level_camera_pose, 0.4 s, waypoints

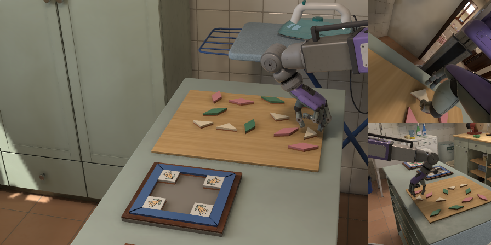R 338 769 1369, 0 100 0, 93 0 -36, 37, tips 15 22 122, 24 73 123, 7 73 123, -9 31 78, -18 32 70. Base. Camera 814, -2 48 88, 100 4 0
R585692592500600500593500464037t500500500i500500500m500500500r500500500l500500500 B500500500

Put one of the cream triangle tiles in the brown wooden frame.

R584698592r499500499l501501500
